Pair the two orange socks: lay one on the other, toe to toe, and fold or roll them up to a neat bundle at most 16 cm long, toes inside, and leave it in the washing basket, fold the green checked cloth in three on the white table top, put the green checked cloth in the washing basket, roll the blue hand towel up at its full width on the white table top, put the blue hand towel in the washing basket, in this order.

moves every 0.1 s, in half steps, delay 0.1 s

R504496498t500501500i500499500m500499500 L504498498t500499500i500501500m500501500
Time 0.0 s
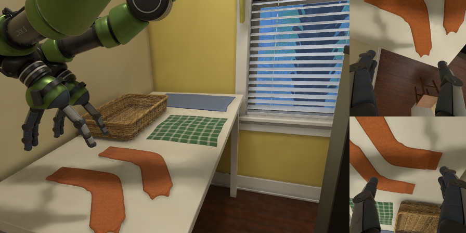C521 R426565415500600500400500509126t500425646i512574647m488574647e490479409 L431554374500600500600500491126t500575645i512426647m488426647e484472332

R503502496497492506500t500509500i500491500m500491500 L506504494499496503500t500491500i500509500m500509500
R500510496491480514500t500512500i500488500m500488500 L510514490498488505500t500488500i500512500m500512500
R500518496485464524500t500511500i500489500m500489500 L518530483498476510500t500489500i500511500m500511500
R499522494478448532500t500510499i500490499m500490499 L524542476498464513500t500489500i500511500m500511500
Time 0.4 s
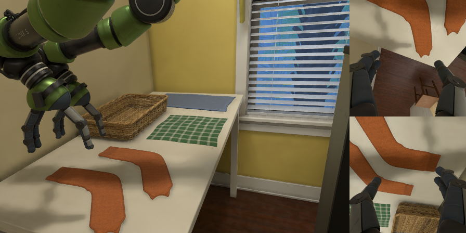C521 R425567415495600496400495501109t500436646i512562647m488562647e493482409 L432556373498600499600502496109t500564646i512438647m488438647e487475330

R505518493477434537500t500511500i500489500m500489500 L531550472497456515500t500489500i500511500m500511500
R510510493476424540500t500511500i500489500m500489500 L538550469497452515500t500489500i500511500m500511500
R520502496480420540500t500512500i500488500m500488500 L543544466499450514500t500489500i500511500m500511500
R529498498486418537500t500511500i500489500m500489500 L549538465499450512500t500489500i500511500m500511500
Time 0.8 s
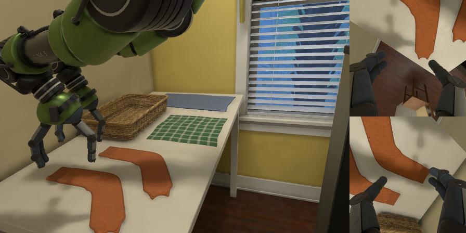C521 R426569414479595478410472466083t500449646i512549647m488549647e505491410 L437564369491599496597510521084t500551646i512450647m488450647e497487323

R538496500491416534500t500511500i500489500m500489500 L555528464501448511500t500489500i500511500m500511500
R548496501495414530500t500511500i500488500m500488500 L560520464500448509500t500489500i500511500m500511500
R557496508501414527500t500512500i500488500m500488500 L565510461501448506500t500489500i500512500m500512500
R566498513506412524500t500512500i500488500m500488500 L570504461503450505500t500488500i500512500m500512500
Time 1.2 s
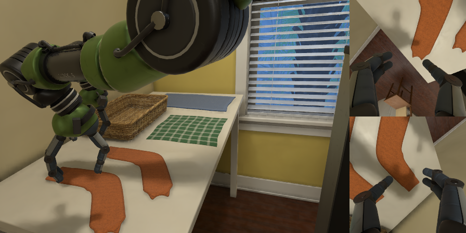C521 R432569414477590463441457432055t500463646i512535647m488535647e519499409 L445568363487599492587515548057t500538646i512463647m488463647e511497315

R570498517510412522500t500512500i500488500m500488500 L574502460505450502500t500488500i500512500m500512500
R578498522515412519500t500509500i500492500m500492500 L580500462507450501500t500487500i500512500m500512500
R581498529520414516500t500509497i500493498m500493498 L582498463508450498500t500494499i500504499m500504499
R585496536525414514500t500504500i500496500m500496500 L585496464507450496500t500485495i500512497m500512497
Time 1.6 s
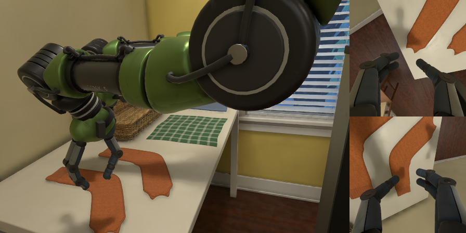C521 R444568418486590460485458411032t500476645i512524647m488524647e534503408 L458569358488599492570514570031t500524646i512476647m488476647e526503305

R586492542532416510500t500507498i500494499m500494499 L588492465509450495500t500495498i500504499m500504499
R586486547536416508500t500515495i500488497m500488497 L590486465510450493500t500488496i500510498m500510498
R587476553540418503500t500503499i500497499m500497499 L593476466511450492500t500505502i500498501m500497501
R587466558544420502500t500508498i500492498m500492498 L595466470512452489500m500497501
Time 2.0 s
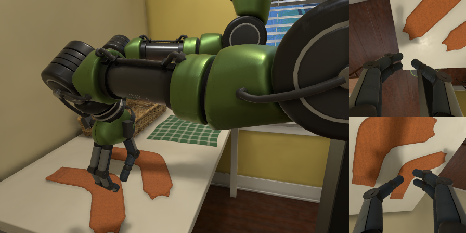C521 R457567425497596473530475408011t500487642i512515644m488515644e549506405 L472567352494600495548508587014t500514643i512484645m488483645e541506296

R578462556543430500500t500492504i500505502m500505502 L585464473510458490500t500507503
R564466548536444499500 L571468480510466493500i500498501
R542474532525462500500 L549478485506478494500
R523486517
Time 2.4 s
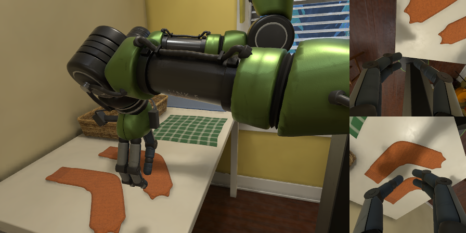C521 R468562434503600493560493420022t500480646i512519646m488519646e561506402 L484562349499600499530501595025t500521645i512479647m488479646e554506289

hold
Rt500499500 L502498499502498499500
R502500499502500499500
hold
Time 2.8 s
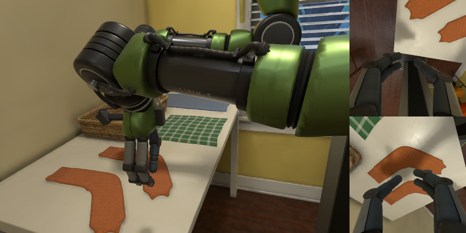C521 R469561435503600496562495422024t500479646i512520646m488520646e562506402 L485561349500600500527500596025t500522646i512479647m488479646e555505288

hold
hold
R502498499
hold
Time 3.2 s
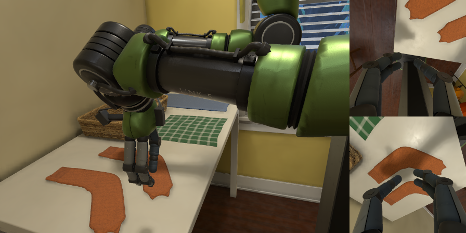C521 R469561435503600497562495422024t500478646i512520646m488520646e562506402 L485561349500600501527499596025t500522646i512479647m488479646e555505288

L502500499
R502498499 L504500498
hold
R504498498
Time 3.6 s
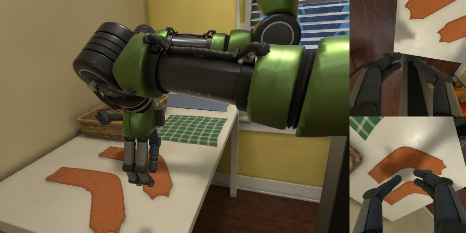C521 R469561435503600496562495422024t500478646i512520646m488520646e562506402 L485561348500600500527500596025t500522646i512479647m488479646e555505288

hold
hold
hold
B500499501
B499493507
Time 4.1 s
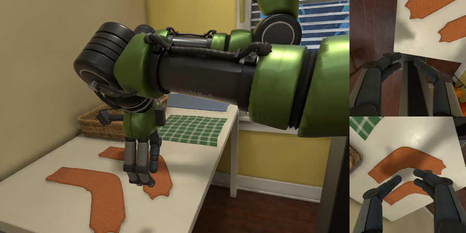C521 R469561435503600496562495422024t500478646i512520646m488520646e562506402 L485561348500600501527500596025t500522646i512479647m488479646e555505288

B498482517
B497468529
B496456539
B495447548
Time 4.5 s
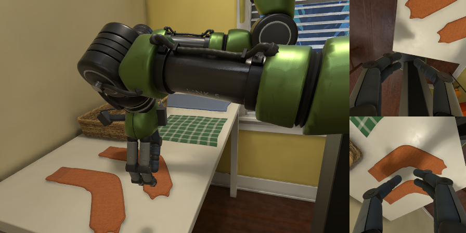C521 R466560436503600497567496426024t500478646i512520646m488520646e560506412 L487561351500600501522499598025t500521646i512479647m488479646e561505298

B495441554
B495438557
B495438558
B495440556
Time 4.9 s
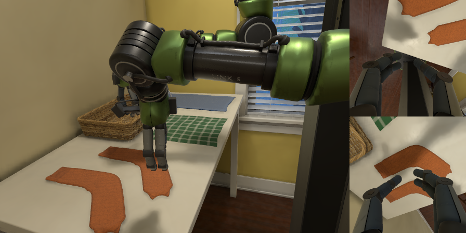C521 R457561445504600497577495437024t500478646i512520646m488520646e554506435 L491561364500600500507500600025t500521646i512479647m488479646e573505322

B496445551
R501498497 B496453543
B497464534
B497476523
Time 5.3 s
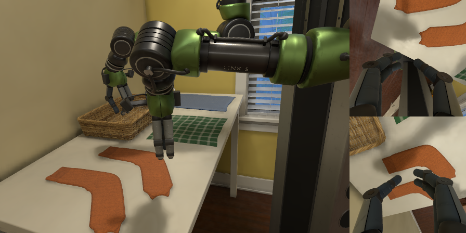C521 R448561450504600497585495448024t500478646i512520646m488520646e546506452 L492561374500600500493500600025t500521646i512479647m488479646e579505343

B499488512
B500491507
B502481513
B503466524
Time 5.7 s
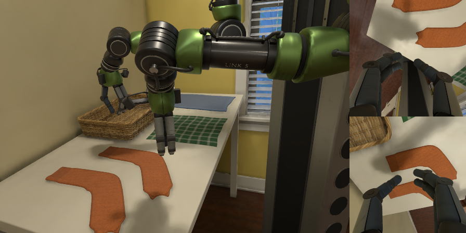C521 R445561450504600498587495452024t500478646i512520646m488520646e542506456 L492561376500600501489499599025t500521646i512479647m488479646e580505349

B504454532
B504449534
B504452531
B503464524
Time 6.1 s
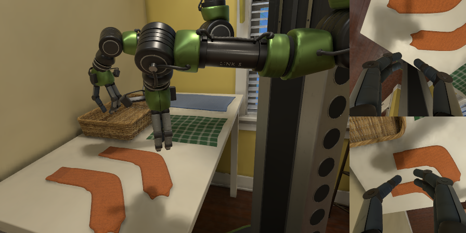C521 R434561456504600498591495459024t500478646i512520646m488520646e530506471 L488561387500600500480500598025t500521646i512479647m488479646e577505367

B501481514
hold
hold
L508498494
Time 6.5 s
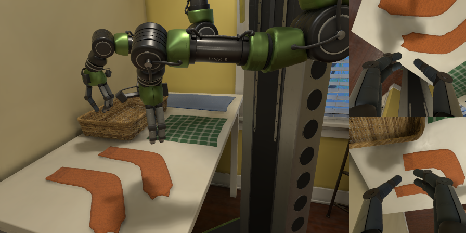C521 R430561458505600498593495463024t500478646i512520646m488520646e527506475 L486561391500600500477500597025t500521646i512479647m488479646e577505372

hold
hold
hold
hold
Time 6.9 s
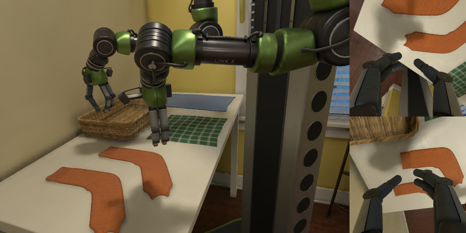C521 R430561457504600499593495463024t500478646i512520646m488520646e527506474 L486561390500600501477499597025t500521646i512479647m488479646e577505372

hold
hold
hold
hold
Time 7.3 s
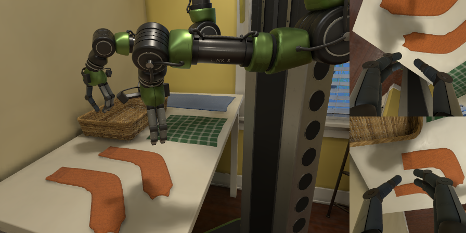C521 R430561458504600498593495463024t500478646i512520646m488520646e527506475 L486561390500600500477500597025t500521646i512479647m488479646e577505372

hold
hold
R501500502 L501500502
R503510501e500512500 L503510501e500512500
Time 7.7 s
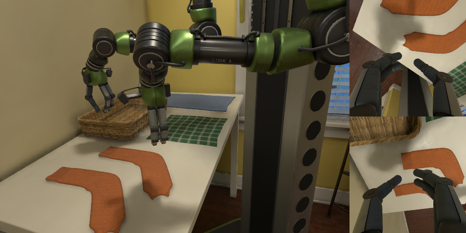C521 R430561458504600498593495463024t500478646i512520646m488520646e527506475 L486561390500600500477500597025t500521646i512479647m488479646e577505372

R504526500e500528500 L504526500e500528500
R504546500e500544500 L504546500e500544500
R502560499e500552500 L502562499e500552500
R500564500e500554500 L500566500e500554500
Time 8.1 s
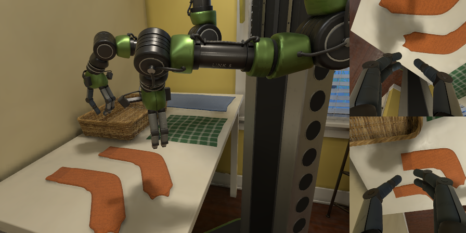C521 R430566458505600499593495463024t500478646i512520646m488520646e527511475 L486566390500600500477500597025t500521646i512479647m488479646e577511372

R500560500e500554500 L500560500e500554500
R501554502e500554500 L503554501e500554500
R503544501e500554500 L503544501e500554500
R503528501e500546500 L503530501e500546500
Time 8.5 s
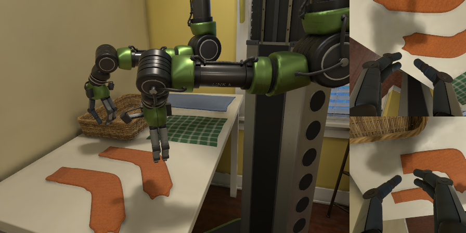C521 R430576458505600498593495463024t500478646i512520646m488520646e527520475 L486576390500600500477500597025t500521646i512479647m488479646e577519372

hold
hold
hold
hold
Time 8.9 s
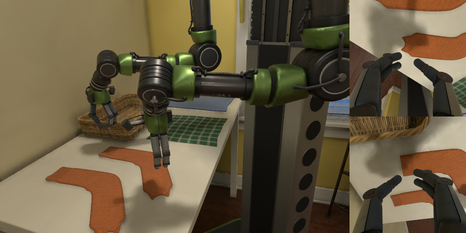C521 R430578458504600498593495463024t500478646i512520646m488520646e527523475 L486578390500600500477500597025t500521646i512479647m488479646e577523372

R500526500 L500526500
R499552498 L496552500
R497586499 L493584499
R496602497 L491600500
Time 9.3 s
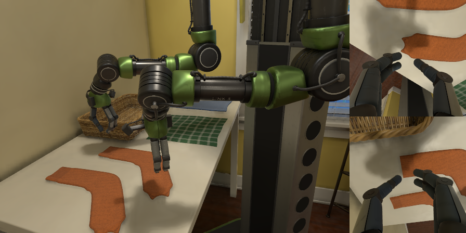C521 R430585457505600498593495463024t500478646i512520646m488520646e527523474 L485585390500600500477500597025t500521646i512479647m488479646e576523372

R497600499 L494598501
R500586500 L496584500
R502562499 L498562501
R503542501 L501544502
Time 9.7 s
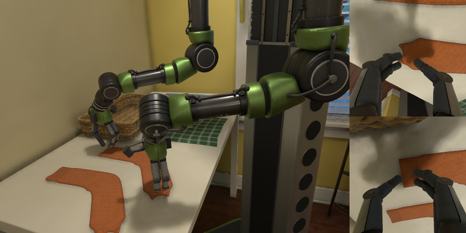C521 R429599457505600499593495463024t500478646i512520646m488520646e524523474 L484599390500600500477500597025t500521646i512479647m488479646e572523372

R503524501
L503512501
hold
hold
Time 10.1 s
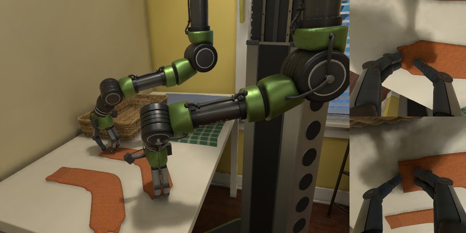C521 R429602457504600498593496463024t500479645i512520646m488520646e524523474 L484602391499600501477499597024t500521645i512479647m488479646e572523372

hold
Rt500505500i500496500m500496500 L502504499497500499500t500496500i500505500m500504500
hold
Ri500495500m500495500 L502504499495500498500i500505500
Rt500505500i500495500m500495500 Lt500496501i500505500m500504501
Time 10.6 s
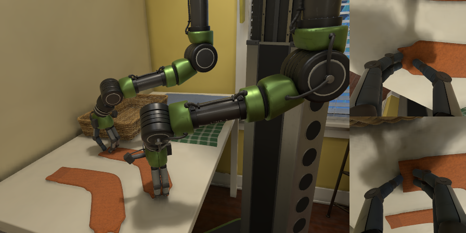C521 R429602457504600498593496463017t500483645i512517646m488517646e523523474 L484602391500600500477500597018t500518645i512484647m488483646e571523372

Rt500505500i500495500m500495500 L504504498495500498500i500505500m500504501
R503504501499500498500i500495500m500495500 L504504498495500498500t500496500i500505500m500505500
Rt500505500i500495500m500495500 L504506498495500498500t500495500i500506500m500506500
Rt500505500i500495500m500495500 L504506498495500498500t500495500i500506500m500506500
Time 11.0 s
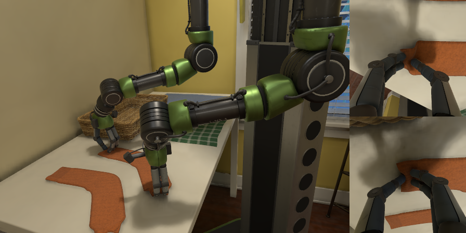C521 R429602457504600498593495463007t500488645i512512647m488512647e523524474 L484602391500600498477502597008t500514645i512489647m488487647e571523372

R503504501501500497500t500505500i500495500m500495500 L504504498495500498500i500506500m500506500
Rt500505500i500495500m500495500 L504504498495500498500t500496501i500506500m500506500
Rt500505500i500495500m500495500 L504504498495500498500t500496501i500506500m500506500
R503504501499500498500t500505500i500495500m500495500 L504506500495500498500t500501500i500506499m500506499
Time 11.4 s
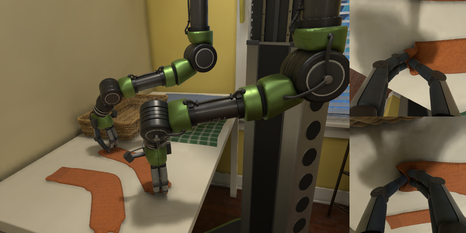C521 R429602457505600498593495463000t500492646i512508647m488508647e523524473 L484602391500600496477504597000t500509646i512495648m488494647e571523372

Rt500506500i500494500m500494500 Lt500499500i500503499m500504499
Rt500502499i500498499m500498499 Lt500488495i500511495m500509496
Rt500513493i500489495m500489495 L504506498t500478489i500518490m500516491
Rt500524486i500480490m500480490 Lt500472483i500524486m500522487
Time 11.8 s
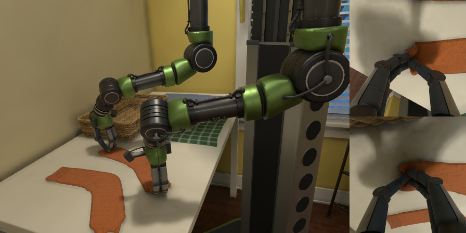C521 R429602457505600498593494463000t500493646i512508647m488507647e523524473 L484602391500600494477506597000t500508645i512496647m488496647e571523372

Rt500530481i500475487m500475487
Li500523487
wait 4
R504484498 L503484501502500499500
R504460495501500502500 L499460503504500500500
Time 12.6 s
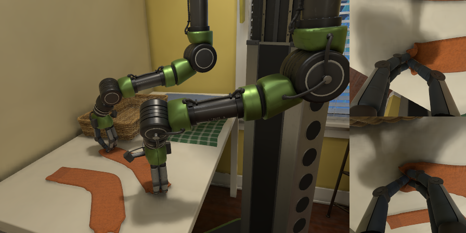C521 R429602457506600498593494463000t500495645i512507647m488506647e523524473 L484602391501600494477506597000t500508645i512497647m488496646e571523372

R503426489 L493424504507500501500
R501398481501498502500 L488398502510500502500
R492380472501498502500 L482380492508498502500
R483376464501496502500 L475376479
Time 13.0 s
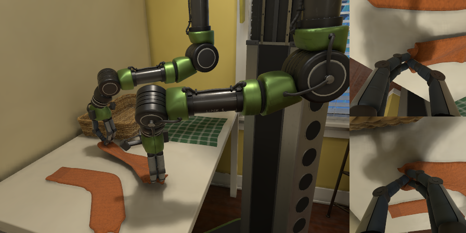C521 R429588455505600498593495463000t500495645i512507647m488505647e525523474 L482588391500600499477501597000t500508645i512497647m488496646e572523372

R467388452500496500500 L467386463503498501500
R455408440500494500500 L456408451502498499500
R440446426500494500500 L446446438502496499500
R432480414500492500500 L437482429500496500500
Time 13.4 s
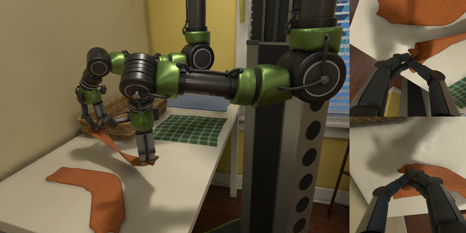C521 R422573446504600499594496466000t500495645i512507647m488505647e517524472 L476572384500600501475499597000t500508644i512497647m488496646e566524372

R429518409500492500500 L435520426500494500500
R432544414 L437546429
R442570429500496500500 L445570439
R450584445 L452586448
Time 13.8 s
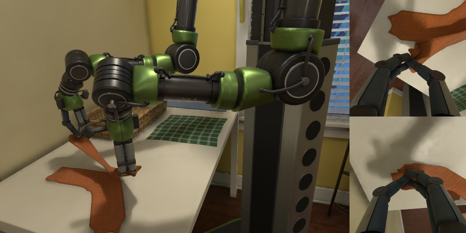C521 R411578432505600499595495469000t500495645i512507647m488505647e503522465 L465578373500600501473499596000t500508644i512497647m488496646e555523370

R459590456 L461590457
R463586461498498501500 L464586462
R463576465 L464576462
R463566465 L465566464
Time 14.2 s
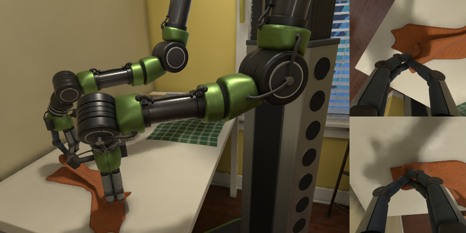C521 R405590426505600499595495470000t500495645i512507647m488505647e496520461 L459590367500600501473499596000t500508644i512497647m488496646e549522368

R469550471 L471552468
R476536476 L478538476
R488520486 L488522486
hold
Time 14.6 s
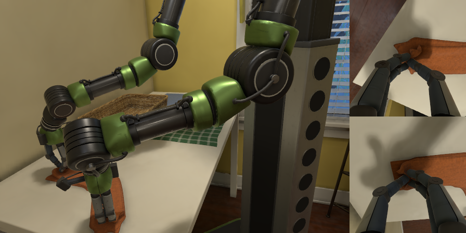C521 R400599421505600499595495470000t500495645i512507647m488505647e487516455 L454599362500600501473499596000t500508644i512497647m488496646e540520365

hold
hold
hold
hold
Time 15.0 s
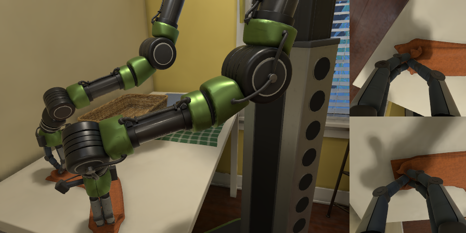C521 R399600421505600499595495470000t500495645i512507647m488505647e487515455 L454600361500600501473499596000t500508644i512497647m488496646e540520365

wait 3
R498498501t500526483i500478488m500479488 L504498498t500476486i500520488m500519489
R496498502t500511492i500491494m500492494 L503498494t500489493i500507494m500506495
R493496504t500490499i500509499m500511499 L504496491t500509499i500487499m500488499
R493496504t500479500i500518500m500519500 L504496491t500519501i500479500m500479500
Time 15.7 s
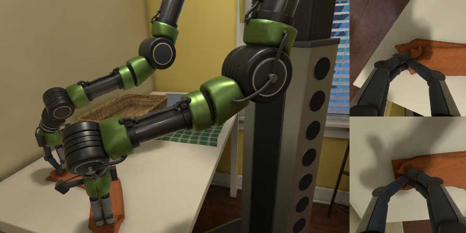C521 R399600421505600499595495470000t500494644i512508646m488507645e486515455 L454600361500600501473499596000t500508643i512495646m488494645e540520365

R493494504t500477501i500520500m500521501 L504496491t500522503i500477501m500478501
R493494504t500485501i500514500m500514501 L505496493t500514502i500485501m500485501
R493494504t500495500i500506500m500506500 L504496491t500505500i500494500m500494500
R493492504i500501500m500501500 L504494491i500499500m500499500
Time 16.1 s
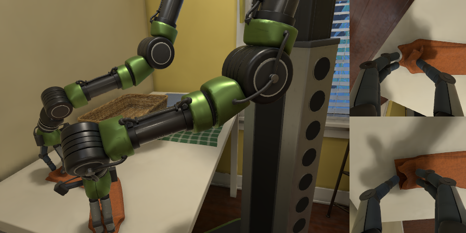C521 R397599422505600499595495470036t500473645i512526646m488526646e485515455 L455599359500600501473499596036t500528645i512474647m488474646e540520365

R489482506 L503490489t500499500
R485470506 L503488489
R475458509498500492500 L504492498503500501500
R467452511496500484500 L502500508507500501500
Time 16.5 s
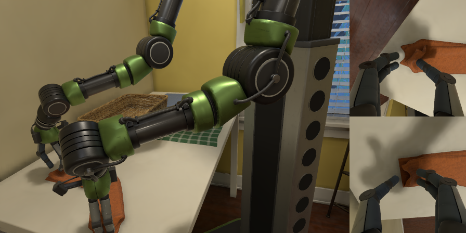C521 R395596423505600499595495470036t500473645i512526646m488526646e484514455 L455598358500600501473499596036t500527645i512474647m488474646e540520364

R458454515491500471500 L499512519508500502500
R454460516488500465500 L497522520508500502500
R458470515488500465500 L497524515506500503500
R468476512489500472500 L500522509
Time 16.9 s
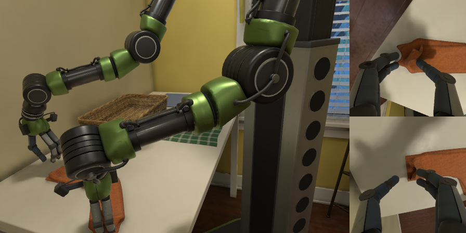C521 R388589425522597494593477471036t500473645i512526646m488526646e470507453 L455601360499600505473495596035t500527645i512474647m488474646e539520364

R484484508
L503506501
hold
hold
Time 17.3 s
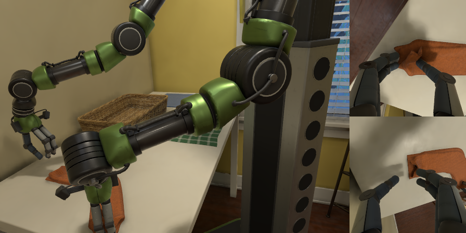C521 R386587426529595491591470472036t500473645i512526646m488526646e464502453 L454602361498600506473494596035t500526645i512474647m488474646e539519364

Lm500500501
R500498500
Lt500495500i500505500m500504501
L503504501499500498500
L503504501497500499500t500495500i500505500m500504500
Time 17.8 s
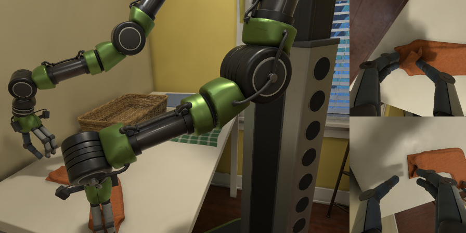C521 R386587426529595491591470472036t500473645i512526646m488526646e464502453 L454602361498600506473494596031t500525645i512476647m488476646e539519364

Lt500495500i500505500m500505500
L503502501497500499500t500495500i500505500m500505500
L504502500497500499500t500495500i500505500
L504502500495500498500t500495500i500505500m500505500
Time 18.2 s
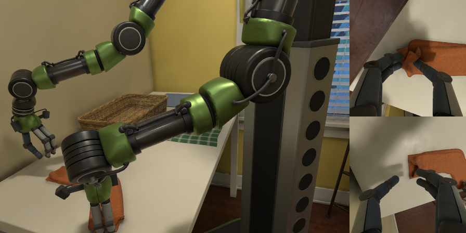C521 R386587426529595491591470472036t500473645i512526646m488526646e464502453 L454602361498600505473495596020t500519645i512483647m488482646e539519364

Lt500495500i500505500m500505500
L503504501495500498500t500495500i500505500
Lt500495500i500505500m500505500
L504504500495500498500t500495500i500505500m500505500
